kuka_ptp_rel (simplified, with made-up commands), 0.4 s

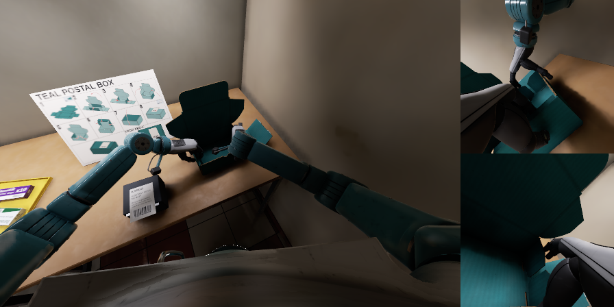R joints 42 16 -59 93 -5 -80 68, 545 -79 898, 21 -3 -98, 96 -16 21, 96, tips 15 -24 116, 21 124 113, 4 118 118. L joints 37 33 -44 92 74 -52 -39, 488 94 897, 10 -22 -97, -38 89 -24, 7, tips 14 -32 123, 17 -62 125, 7 -46 62. Torso joints 369. Base. Head -6 54. Camera 120 -7 1416, 59 -6 -81, -10 -99 0

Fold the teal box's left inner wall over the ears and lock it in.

R: PTP_REL {A1 0.08, A2 -0.09, A3 0.01, A4 -0.22, A5 0.05, A6 0.08, A7 -0.04}
R: SET_thumb({thumb_x -0.1, thumb_y -1.1, thumb_z -0.5})
R: SET_middle({middle_x 0.0, middle_y 2.2, middle_z -1.1})
L: PTP_REL {A1 -0.53, A2 -0.53, A3 -0.18, A4 -1.59, A5 0.38, A6 0.85, A7 -1.71}
L: GRIP(4.8)
L: SET_index({index_x 0.1, index_y 1.0, index_z 0.0})
L: SET_middle({middle_x 0.0, middle_y -0.1, middle_z 1.0})
